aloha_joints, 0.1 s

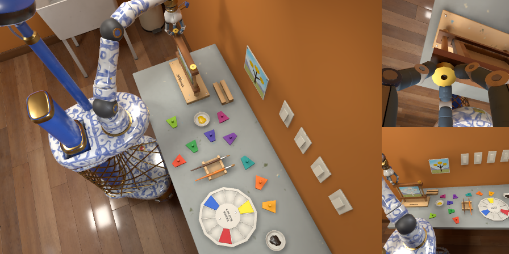R joints -52 39 -33 66 20 81 124, 514 306 1091, 0 0 -100, -20 -98 0, 24, tips 0 -22 146, 15 12 145, -17 10 145. Torso joints 555. Base. Camera 268 -806 2285, 9 42 -90, 93 -36 -8
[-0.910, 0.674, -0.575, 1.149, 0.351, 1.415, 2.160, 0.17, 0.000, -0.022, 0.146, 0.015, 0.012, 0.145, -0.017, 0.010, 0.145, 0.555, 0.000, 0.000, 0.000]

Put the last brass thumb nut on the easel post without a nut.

[-0.947, 0.706, -0.660, 1.128, 0.406, 1.441, 2.581, 0.08, 0.000, -0.021, 0.146, 0.014, 0.011, 0.145, -0.015, 0.009, 0.145, 0.555, 0.000, 0.000, 0.000]
